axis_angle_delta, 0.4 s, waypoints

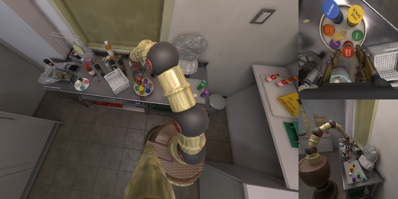R 510 453 106, 0 0 -100, -68 73 0, 55. Base. Camera 32 213 923, 34 10 -93, 27 -96 0

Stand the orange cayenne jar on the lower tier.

position: 0.1 -1.6 6.2; rotation: -0.02 -0.05 -1.00 0.7
